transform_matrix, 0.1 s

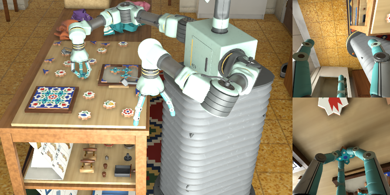R 491 -498 33, 0 0 -100, -98 -21 0, 21, tips 0 -8 146, 21 12 146, -20 12 146. L 425 190 224, 0 0 -100, 0 -100 0, 142, tips 0 82 147, 71 -41 147, -71 -41 147. Base. Camera 916 1225 1018, -35 -76 -54, -91 41 1
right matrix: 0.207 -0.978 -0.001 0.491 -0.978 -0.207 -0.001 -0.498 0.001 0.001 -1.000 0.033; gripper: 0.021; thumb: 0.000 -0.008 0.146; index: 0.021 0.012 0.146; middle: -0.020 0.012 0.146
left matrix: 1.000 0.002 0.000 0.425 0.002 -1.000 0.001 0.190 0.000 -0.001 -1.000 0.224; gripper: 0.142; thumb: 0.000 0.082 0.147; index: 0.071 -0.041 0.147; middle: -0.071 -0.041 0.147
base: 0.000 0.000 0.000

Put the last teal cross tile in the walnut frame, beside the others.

right matrix: 0.216 -0.976 -0.001 0.486 -0.976 -0.216 0.000 -0.494 -0.001 0.001 -1.000 0.058; gripper: 0.007; thumb: 0.000 -0.002 0.143; index: 0.013 0.007 0.142; middle: -0.010 0.006 0.142
left matrix: 1.000 0.002 0.000 0.425 0.002 -1.000 0.000 0.190 0.000 0.000 -1.000 0.224
